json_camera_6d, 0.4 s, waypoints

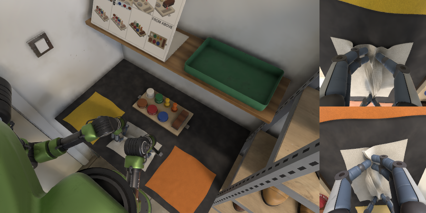R -57 232 986, -2 53 85, -59 68 -44, 0, tips 0 -12 143, 12 5 144, -12 2 145. L -204 155 1045, -1 53 85, 59 -68 43, 15, tips 0 15 146, 12 -19 146, -12 -15 146. Base. Camera 991, 1 -52 -85
{"right": {"position": [-0.057, 0.232, 0.986], "rotation": [0.809, 0.505, -0.300, -0.587, 0.679, -0.441], "gripper": 0.000, "thumb": [0.000, -0.012, 0.143], "index": [0.012, 0.005, 0.144], "middle": [-0.012, 0.002, 0.145]}, "left": {"position": [-0.204, 0.155, 1.045], "rotation": [-0.810, -0.504, 0.299, 0.586, -0.684, 0.434], "gripper": 0.015, "thumb": [0.000, 0.015, 0.146], "index": [0.012, -0.019, 0.146], "middle": [-0.012, -0.015, 0.146]}, "base": [0.000, 0.000, 0.000]}

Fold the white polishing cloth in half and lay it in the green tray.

{"right": {"position": [-0.056, 0.232, 0.986], "rotation": [0.809, 0.505, -0.301, -0.588, 0.678, -0.441], "gripper": 0.000, "thumb": [0.000, -0.003, 0.139], "index": [0.012, -0.001, 0.141], "middle": [-0.012, -0.007, 0.141]}, "left": {"position": [-0.209, 0.160, 1.045], "rotation": [-0.810, -0.506, 0.297, 0.587, -0.684, 0.434], "gripper": 0.006, "thumb": [0.000, 0.007, 0.146], "index": [0.012, -0.022, 0.147], "middle": [-0.012, -0.009, 0.147]}, "base": [0.000, 0.000, 0.000]}
